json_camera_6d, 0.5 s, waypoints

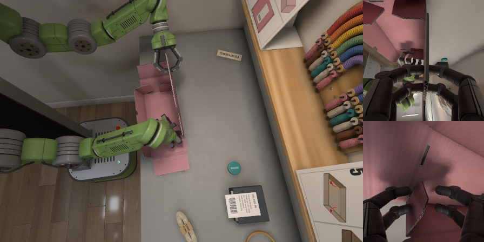R -47 44 803, 17 3 99, -54 -83 12, 40, tips 18 -28 130, 18 28 131, -18 28 131, -18 -30 131. L -45 -192 727, 20 92 33, 98 -20 -2, 0, tips 19 9 130, 18 -5 130, -18 -5 130, -18 9 130. Base. Camera 799, -2 -35 -94
{"right": {"position": [-0.047, 0.044, 0.803], "rotation": [-0.822, 0.556, 0.126, -0.545, -0.831, 0.116], "gripper": 0.040, "thumb": [0.018, -0.028, 0.130], "index": [0.018, 0.028, 0.131], "middle": [-0.018, 0.028, 0.131], "ring": [-0.018, -0.030, 0.131]}, "left": {"position": [-0.045, -0.192, 0.727], "rotation": [-0.048, -0.331, 0.943, 0.979, -0.205, -0.022], "gripper": 0.000, "thumb": [0.019, 0.009, 0.130], "index": [0.018, -0.005, 0.130], "middle": [-0.018, -0.005, 0.130], "ring": [-0.018, 0.009, 0.130]}, "base": [0.000, 0.000, 0.000]}

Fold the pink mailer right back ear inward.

{"right": {"position": [-0.042, 0.013, 0.819], "rotation": [-0.924, 0.335, 0.187, -0.274, -0.918, 0.288], "gripper": 0.040, "thumb": [0.018, -0.029, 0.130], "index": [0.018, 0.028, 0.130], "middle": [-0.018, 0.028, 0.130], "ring": [-0.018, -0.026, 0.130]}, "left": {"position": [-0.045, -0.191, 0.732], "rotation": [-0.061, -0.331, 0.942, 0.979, -0.206, -0.009], "gripper": 0.000, "thumb": [0.019, -0.004, 0.120], "index": [0.018, 0.015, 0.114], "middle": [-0.018, 0.016, 0.114], "ring": [-0.018, -0.011, 0.117]}, "base": [0.000, 0.000, 0.000]}
